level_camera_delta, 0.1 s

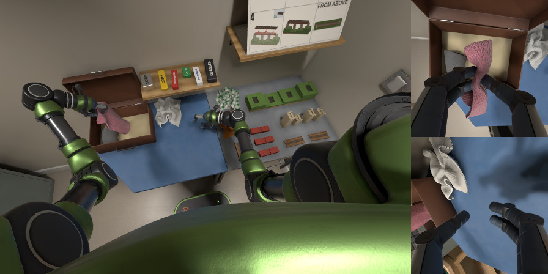R -36 836 461, -62 76 16, 74 64 -20, 31, tips 0 -24 146, 12 24 147, -12 23 147. L -488 672 429, 2 96 27, 97 -8 22, 2, tips 0 9 142, 12 -10 145, -12 -10 144. Base. Camera 939, 0 91 41, 100 0 0

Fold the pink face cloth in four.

R500500500500500500499t500500500i500500500m500501500 L501512502497502500498t500481489i500515493m500516492 B500500500
